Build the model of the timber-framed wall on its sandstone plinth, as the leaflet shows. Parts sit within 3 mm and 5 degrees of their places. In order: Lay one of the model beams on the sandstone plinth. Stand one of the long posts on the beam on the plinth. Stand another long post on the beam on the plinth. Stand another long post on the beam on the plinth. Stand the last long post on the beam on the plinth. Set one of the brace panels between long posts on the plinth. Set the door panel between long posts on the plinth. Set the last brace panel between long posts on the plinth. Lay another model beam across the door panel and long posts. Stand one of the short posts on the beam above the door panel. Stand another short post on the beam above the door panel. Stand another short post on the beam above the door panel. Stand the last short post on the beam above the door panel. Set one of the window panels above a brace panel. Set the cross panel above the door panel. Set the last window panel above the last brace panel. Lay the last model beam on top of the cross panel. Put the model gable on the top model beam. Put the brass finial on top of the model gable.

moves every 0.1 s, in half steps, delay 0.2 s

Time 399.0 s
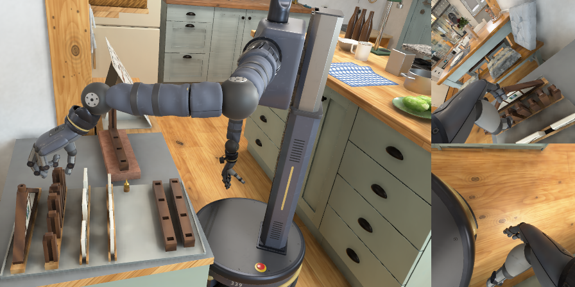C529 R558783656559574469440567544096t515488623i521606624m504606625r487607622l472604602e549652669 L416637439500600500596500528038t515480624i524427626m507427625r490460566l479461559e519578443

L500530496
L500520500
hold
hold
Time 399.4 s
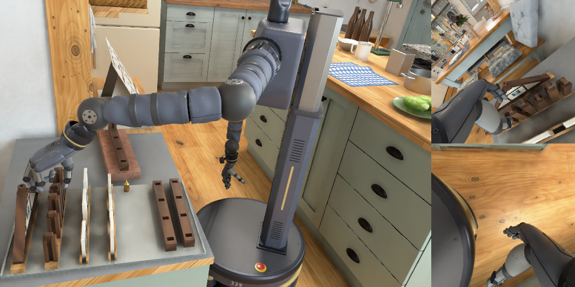C529 R558783656559574469440567544096t515488623i521606624m504606625r487607622l472604602e550652669 L416643435500600500596500527038t515480624i524427626m507427625r490460566l479461559e518579443

hold
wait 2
L499514502500502500500
L499530504500504500500
L499546504
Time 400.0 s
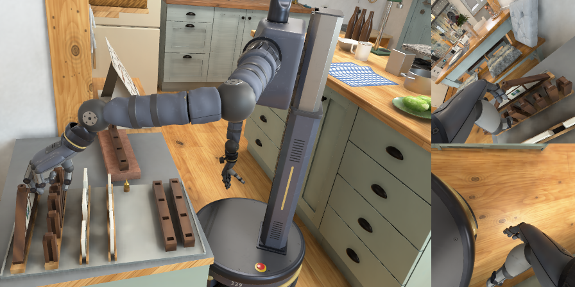C529 R558783656559574469440567544096t515488623i521606624m504606625r487607622l472604602e550652669 L416644435500600500596500527038t515480624i524427626m507427625r490460566l479461559e518580443

L500554500
L500554500
L500548500t500496500i500505500m499504500
L500536500t500488500i500512500m499512500
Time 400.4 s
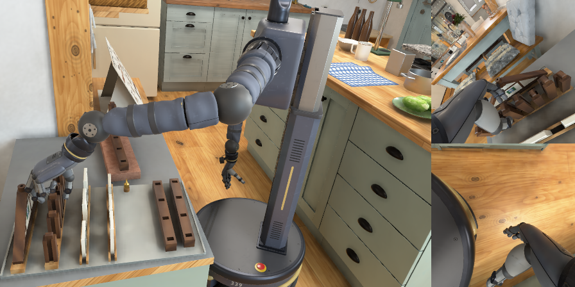C529 R558783656559574469440567544096t515488623i521606624m504606625r487607622l472604602e550652669 L416652435500600500597500526038t515480624i524427626m507427625r490460566l479461559e516582444

L500524500t501494499i499503499m500503499r500500499
L500512500t500499500i500503500m500502500r499500500
Lt501495499i499505499m500503499
Lt501485496i499510498m500509498r500500498l500500498
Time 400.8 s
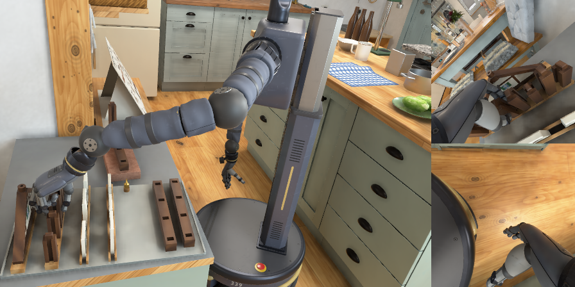C529 R558783656559574469440567544096t515488623i521606624m504606625r487607622l472604602e550652669 L416660435500600500597500526024t515473624i524434626m506434625r490460566l479461559e515585444

Lt502476492i498513496m500512496r500500497
Lt503475491i498513496l501500497
Lm499511496r500500497
Lr500500497l501499497
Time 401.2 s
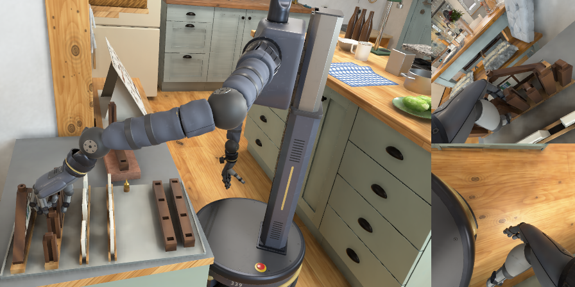C529 R558783656559574469440567544096t515488623i521606624m504606625r487607622l472604602e550652669 L416661435500600500597500526021t515471624i524436625m507435625r490460564l479461558e514585445

Li498514496m499512495
L502488501t502477492r500499497l500500498
L502470501l500500498
L500444500
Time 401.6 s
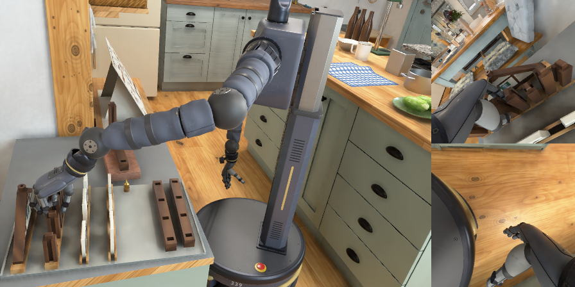C529 R558783656559574469440567544096t515488623i521606624m504606625r487607622l472604602e550652669 L416661435500600500597500526020t515471624i523436626m506435625r490460561l479460555e514585445

L500418500r500499498l500499498
L500400500
L502392501
L503398510r500499499l500499499
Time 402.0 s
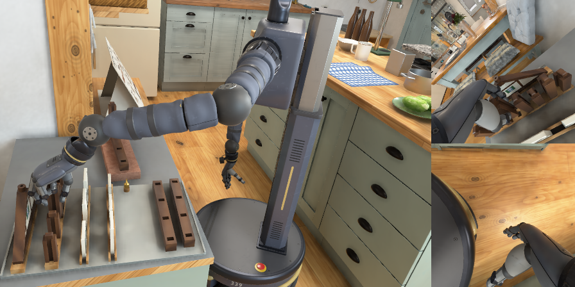C529 R558783656559574469440567544096t515488623i521606624m504606625r487607622l472604602e549652669 L416650435500600500597500526020t515471624i523436626m506435625r490459558l479460553e517581444

L504410523
L505438549500498500500
L510472576
L512500599500498500500r499499499
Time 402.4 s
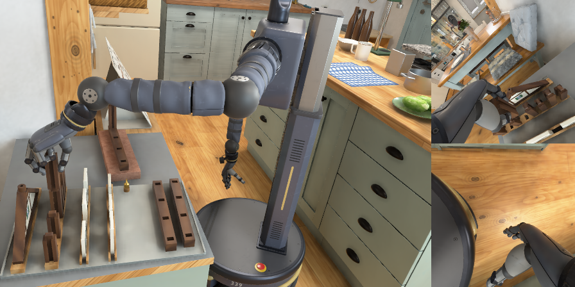C529 R558783656559574469440567544096t515488623i521606624m504606625r487607622l472604602e549652669 L416629437500600500597500526020t515471624i523436626m506435625r490458557l478459551e520577443

L513512607500496500500
L513518609
L513520609501496498500
L513518609
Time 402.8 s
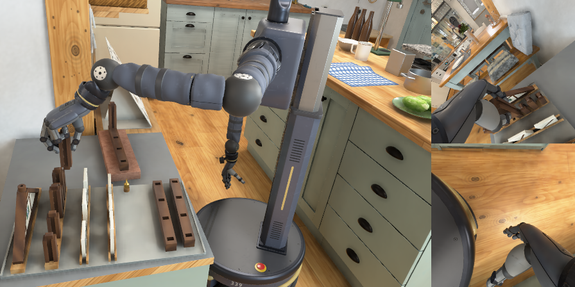C529 R558783656559574469440567544096t515488623i521606624m504606625r487607622l472604602e549652669 L419626456500600499596501528020t515471624i523436626m506435625r490457556l478459551e521576443

L513518609500498500500
L513518609500496500500
L513518609e447544523
L513518609500496500500
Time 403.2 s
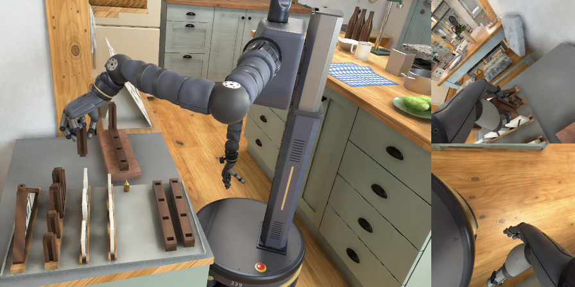C529 R558783656559574469440567544096t515488623i521606624m504606625r487607622l472604602e550652669 L421631480500600499595500530020t515471624i523436626m506435625r489457556l478459551e514583444

L514518612
L514520612500498500500
L513520609500498500500
L513520607501496498500
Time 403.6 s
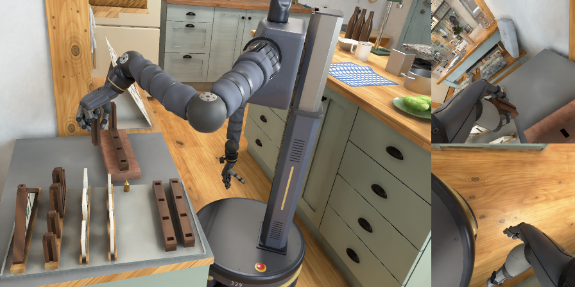C529 R558783656559574469440567544096t515488623i521606624m504606625r487607622l472604602e549652669 L424634503500600499594501533020t515471624i523436626m506435625r489457556l478459551e502593451

L515518610501496498500
L514520606e437542577
L513522597500498500500e447534574
L509526574e462526561
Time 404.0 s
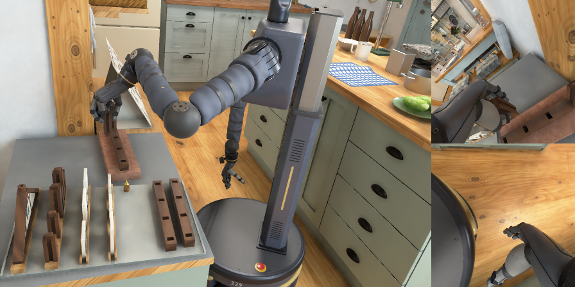C529 R558783656559574469440567544096t515488623i521606624m504606625r487607622l472604602e549652669 L427638526500600500594500535020t515471624i523436626m506435625r489457556l478459551e487605465

L505534544500498500500e484524537
L502532518
L500524504
L502514501
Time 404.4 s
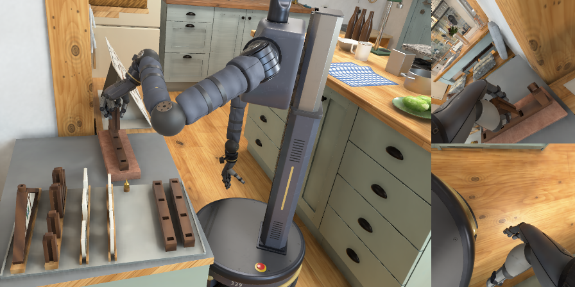C529 R558783656559574469440567544096t515488623i521606624m504606625r487607622l472604602e549652669 L429644543500600499593500537020t515471624i523436626m506435625r489457556l478459551e479611477

L502506501
hold
hold
hold
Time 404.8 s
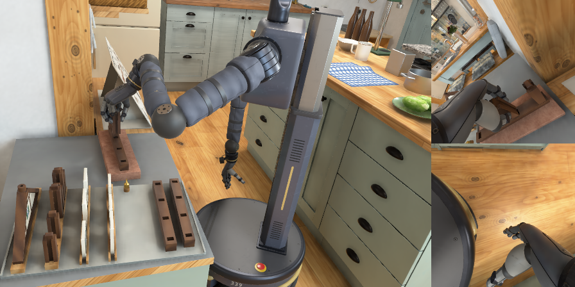C529 R558783656559574469440567544096t515488623i521606624m504606625r487607622l472604602e549652669 L429648543500600499593500537020t515471624i523436626m506435625r489457556l478459551e480613478

hold
L498500499499498502500
L498502499501494503500
L498506499503494503500
L498508499
L500510500
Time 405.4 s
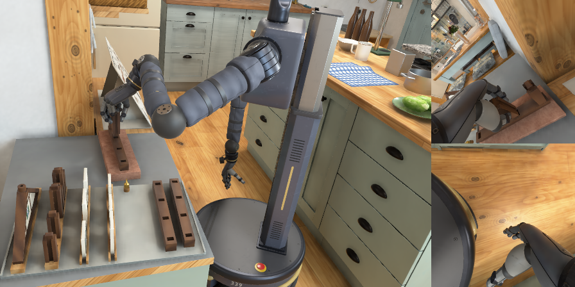C529 R558783656559574469440567544096t515488623i521606624m504606625r487607622l472604602e549652669 L429648543499600499592501539020t515471624i523436626m506435625r489457556l478459551e480613478

L502510501
L502510501
L501510498
L501512498
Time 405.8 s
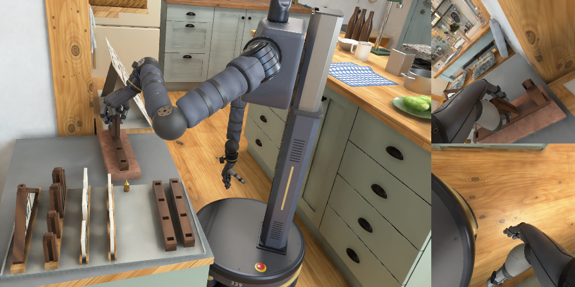C529 R558783656559574469440567544096t515488623i521606624m504606625r487607622l472604602e549652669 L429650543498600500592502540020t515471624i523436626m506435625r489457556l478459551e481614478

L501512498
L500508500
hold
hold
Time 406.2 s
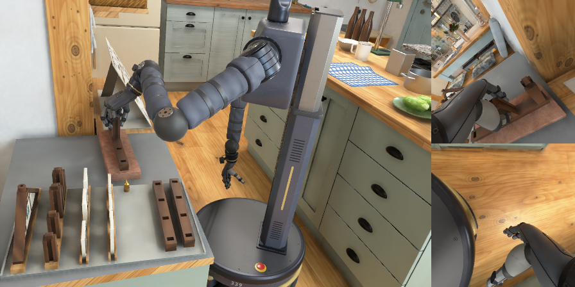C529 R558783656559574469440567544096t515488623i521606624m504606625r487607622l472604602e549652669 L429653543498600500592502540020t515471624i523436626m506435625r489457556l478459551e481615477

Lt501488497i499507498m500506498
Lt501500500i500501500m500501500
Lt500501500i500498500m500499500
Lt500502500i500497500m500497500
L502500501t500503500i500496500m500496500
Lt500507500i500492500m500493500r500501502l500501501
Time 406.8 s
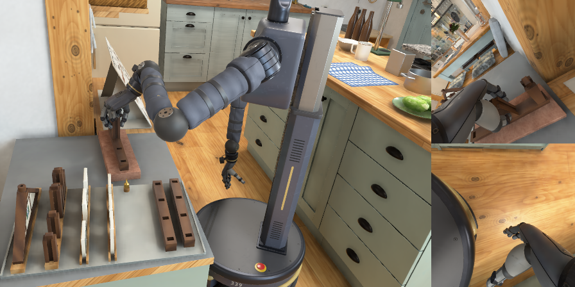C529 R558783656559574469440567544096t515488623i521606624m504606625r487607622l472604602e549652669 L429653543498600500592502540024t515473624i523434626m506434625r489457556l478459551e481615477

L500498500i500494500m500495500r501503503l501503503
Lt500504500r500502506l501502505
L500496500r500501504
L500482500
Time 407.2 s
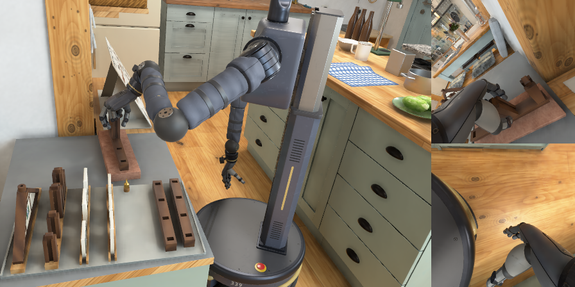C529 R558783656559574469440567544096t515488623i521606624m504606625r487607622l472604602e549652669 L429653543498600500592502540037t515479624i523427626m506427625r490459559l478461553e481615477

L500462500r500500502l500500502
L500438500
L501420498r500500502
L498412489r500500502l501500502e482462497
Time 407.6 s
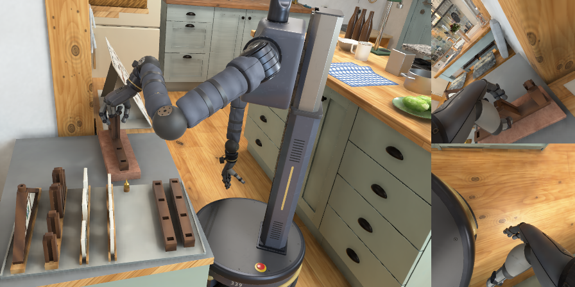C529 R558783656559574469440567544096t515488623i521606624m504606625r487607622l472604602e549652669 L429647543498600500592502540038t514480624i523427626m506427625r490460563l478461557e481614478

L495418473r500500502e490458486
L491444445498502499500r500500502e515466461
L487474420l500500501e538468437
L485496403501504498500
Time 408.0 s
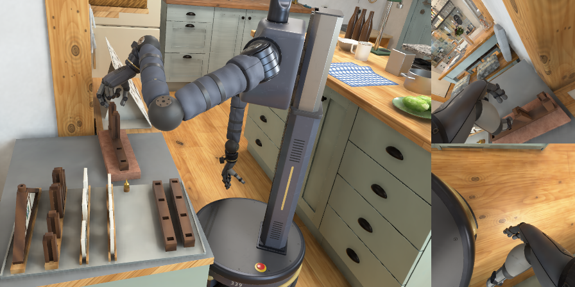C529 R558783656559574469440567544096t515488623i521606624m504606625r487607622l472604602e549652669 L428629537498600500592502539038t514480624i523427626m506427625r490460565l479461559e479605474

L485506396501504498500
L485510396500504500500
L483510396500504500500
L483508396500504500500
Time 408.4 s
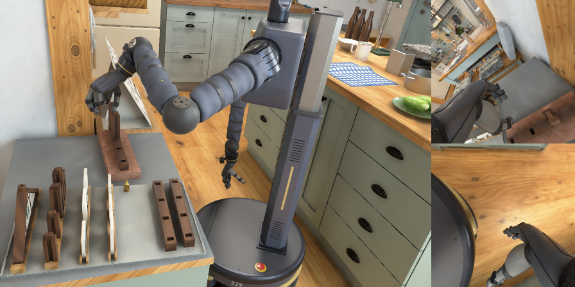C529 R558783656559574469440567544096t515488623i521606624m504606625r487607622l472604602e549652669 L425629518499600500593501537038t514480624i523427626m506427625r490460566l478461560e488601462

L483508396500504500500
L483510396500506500500
L483508396
L485508396500504500500
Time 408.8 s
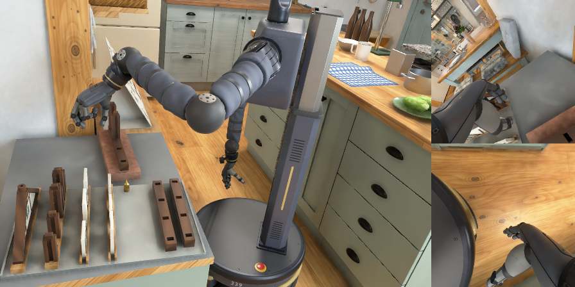C529 R558783656559574469440567544096t515488623i521606624m504606625r487607622l472604602e549652669 L422631496500600500594500534038t514480624i523427626m506427625r490460566l478461560e503592450

L485510398500504500500
L483510396498504499500
L483510396498504499500
L483510396500504500500
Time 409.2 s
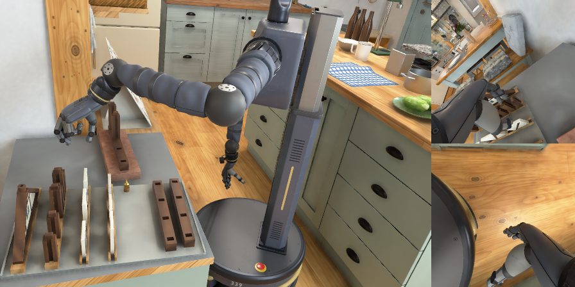C529 R558783656559574469440567544096t515488623i521606624m504606625r487607622l472604602e549652669 L418633474500600500595500531038t514480624i523427626m506427625r490460566l478461560e513584445

L484510400500504500500
L486514412
L490522430500502500500
L494530459
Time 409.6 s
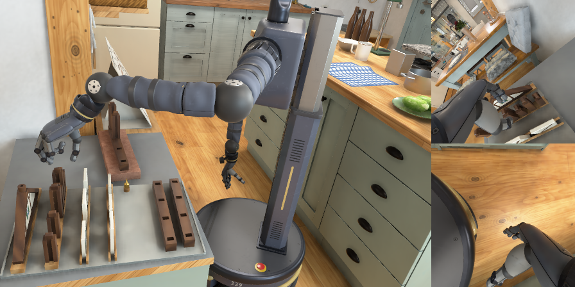C529 R558783656559574469440567544096t515488623i521606624m504606625r487607622l472604602e549652669 L415635452501600500596499528038t514480624i523427626m506427625r490460566l478461560e517580444

L498534482
L500528496
L500518500
L500508500
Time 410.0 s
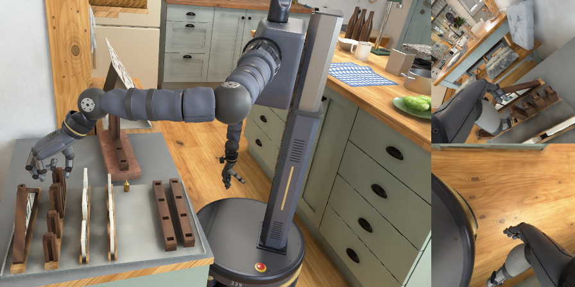C529 R558783656559574469440567544096t515488623i521606624m504606625r487607622l472604602e549652669 L414642444501600500596499527038t514480624i523427626m506427625r490460566l478461560e516581444

hold
hold
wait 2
L500514500499502502500
L498530499499504502500
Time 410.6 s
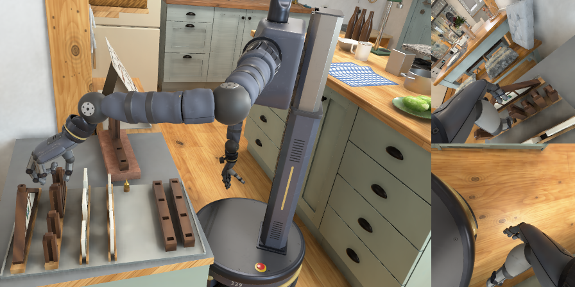C529 R558783656559574469440567544096t515488623i521606624m504606625r487607622l472604602e549652669 L413644444501600500596499527038t514480624i523427626m506427625r490460566l478461560e516582444

L500546500
L499554502
L499554502
L500548500t501496500i500506499m500504500
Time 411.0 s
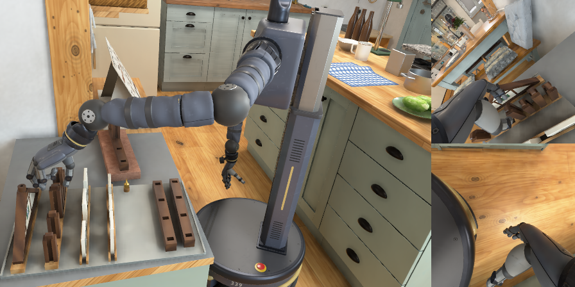C529 R558783656559574469440567544096t515488623i521606624m504606625r487607622l472604602e549652669 L413649444500600500597500526038t514480624i523427626m506427625r490460566l478461560e515583444

L500536500t501489500i500512499m500512500
L500524500t500489500i500508500
Lt500495500i500504500m500505500
L502504501t500497499m500502499
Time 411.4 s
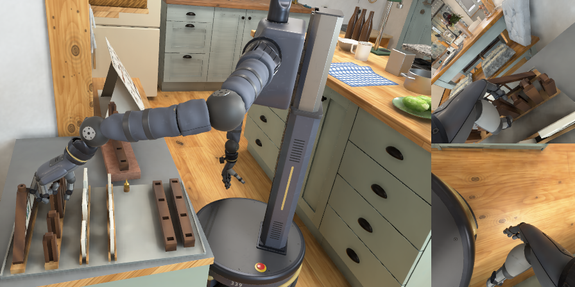C529 R558783656559574469440567544096t515488623i521606624m504606625r487607622l472604602e549652669 L413659444500600500597500525028t515476624i523433625m506432625r490460566l478461560e513587445

Lt501487496i499506498m500506497r500500498l501499498
L500502500t502478492i499511496m499511495r500500497
Lt503476492i498512496m499512495r500500497l501500497
Li498513496m499513495r500500497l501500497
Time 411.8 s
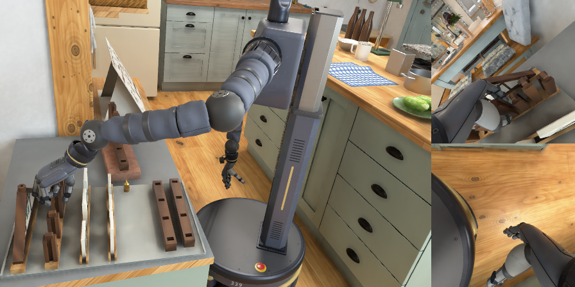C529 R558783656559574469440567544096t515488623i521606624m504606625r487607622l472604602e549652669 L413661444500600500597500526022t515472624i524435625m507435625r490460566l479461559e513587445

L500496500r500500497
L500482500r500500497l500500498
L500460500t502476492r500500497l500500498
L500432500
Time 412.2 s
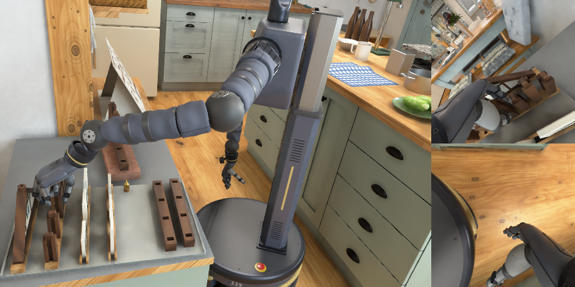C529 R558783656559574469440567544096t515488623i521606624m504606625r487607622l472604602e549652669 L413661444500600500597500526020t515472624i523436625m506436625r490460561l479460556e513587445

L500410500r500499497l500499498
L500400504
L504400512
L510420536501498498500r500499499l500499499
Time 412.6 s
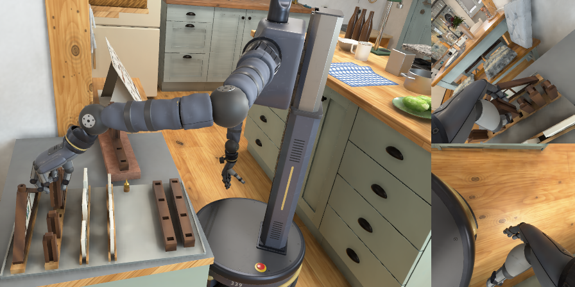C529 R558783656559574469440567544096t515488623i521606624m504606625r487607622l472604602e549652669 L413648444500600500597500526020t515472624i523436625m506437625r490460558l479460553e515583444

L517446562
L524474586500496500500
L528494598r499499499l500499499
L529504605500496500500
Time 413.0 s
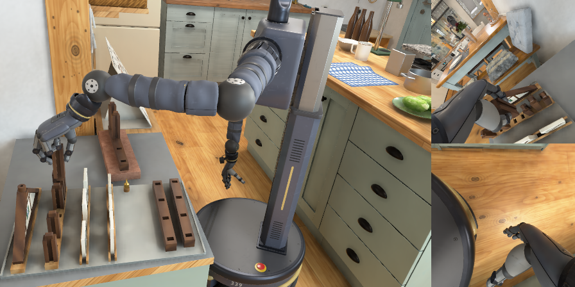C529 R558783656559574469440567544096t515488623i521606624m504606625r487607622l472604602e549652669 L415631451500600500596500526020t515472624i523436625m506437625r490458557l478459552e518579443

L529506605500496500500
L529506605500494500500
L529504605
L529504607501496498500e456538516
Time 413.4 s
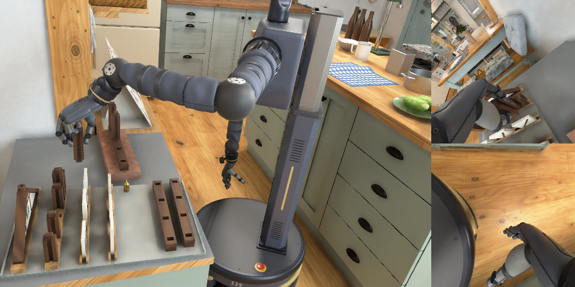C529 R558783656559574469440567544096t515488623i521606624m504606625r487607622l472604602e549652669 L421631473499600499596501530020t515472624i523436625m506437625r490458556l478458551e517579443

L529504607501496498500
L529504607500496500500
L529508605500496500500
L528510602500496500500
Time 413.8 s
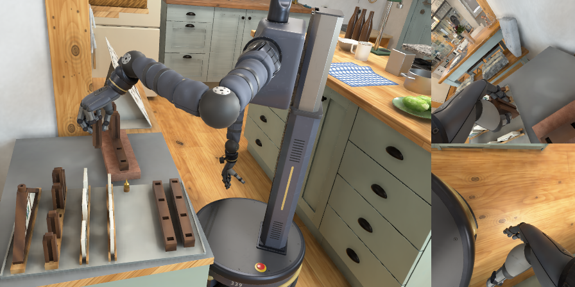C529 R558783656559574469440567544096t515488623i521606624m504606625r487607622l472604602e549652669 L427631496500600499594501533020t515472624i523436625m506437625r490458556l478458551e509587447

L528518598501496498500
L523538577
L515556551
L508556524500498500500
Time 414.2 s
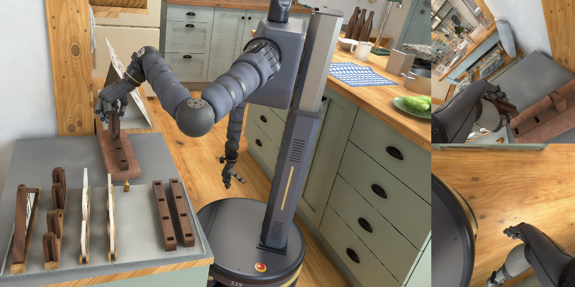C529 R558783656559574469440567544096t515488623i521606624m504606625r487607622l472604602e549652669 L434634517499600499593501536020t515472624i523436625m506437625r490458556l478458551e496599456

L502546507
L500532500
L500520500
hold
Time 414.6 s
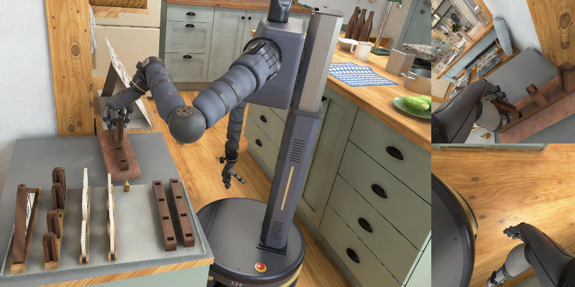C529 R558783656559574469440567544096t515488623i521606624m504606625r487607622l472604602e549652669 L436645524500600499593501537020t515472624i523436625m506437625r490458556l478458551e493606461

hold
hold
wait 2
L500502500501502498500
L503504499
